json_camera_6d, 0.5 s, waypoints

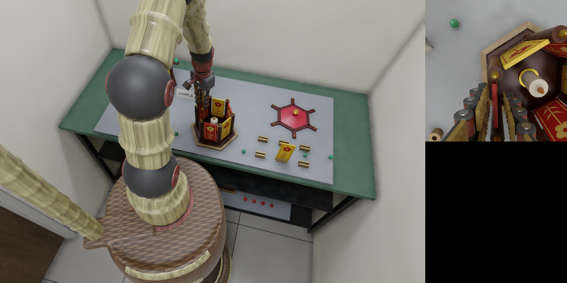R -41 -165 1155, -1 54 84, 72 59 -37, 19. Base. Camera 1039, 2 -54 -84
{"arm": {"position": [-0.041, -0.165, 1.155], "rotation": [0.695, -0.600, 0.396, 0.719, 0.591, -0.366], "gripper": 0.019}, "base": [0.000, 0.000, 0.000]}

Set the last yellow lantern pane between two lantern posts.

{"arm": {"position": [-0.034, -0.197, 1.098], "rotation": [0.730, -0.569, 0.377, 0.683, 0.621, -0.385], "gripper": 0.019}, "base": [0.000, 0.000, 0.000]}
